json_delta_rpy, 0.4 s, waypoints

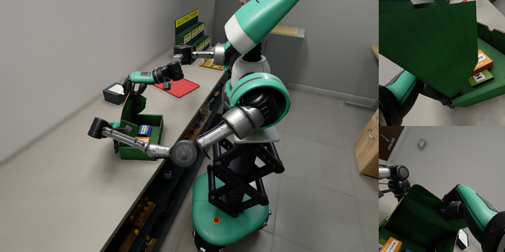R 523 66 1114, 54 2 -84, 84 7 54, 0, tips 15 38 124, 21 51 126, 4 51 124, -12 50 122, -28 52 109. L 588 116 905, 1 -13 -99, -6 99 -13, 96, tips 15 12 123, 21 -106 124, 4 -106 126, -13 -107 122, -28 -104 102. Base. Camera 261 836 1594, 1 -77 -63, -100 -3 3

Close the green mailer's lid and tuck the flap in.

{"right": {"position": {"x": -0.1, "y": 0.7, "z": -0.5}, "rotation": {"roll": 0.1, "pitch": -0.1, "yaw": -0.1}, "thumb": {"thumb_x": 3.4, "thumb_y": 30.9, "thumb_z": -15.0}, "index": {"index_x": -2.0, "index_y": -18.1, "index_z": -8.4}, "middle": {"middle_x": 0.6, "middle_y": -5.8, "middle_z": -3.0}, "ring": {"ring_x": 0.2, "ring_y": -3.4, "ring_z": -1.8}, "little": {"little_x": 1.0, "little_y": -1.6, "little_z": -0.4}}, "left": {"position": {"x": -1.2, "y": -8.4, "z": 0.0}, "rotation": {"roll": -0.2, "pitch": 0.0, "yaw": 0.1}, "thumb": {"thumb_x": 0.0, "thumb_y": -0.1, "thumb_z": 0.0}, "index": {"index_x": 0.6, "index_y": -0.9, "index_z": -0.6}, "middle": {"middle_x": 0.0, "middle_y": 0.3, "middle_z": -0.2}, "little": {"little_x": -0.1, "little_y": 0.6, "little_z": 0.6}}, "base": {"forward": 0.0, "left": -0.1, "turn_left": 0.0}}
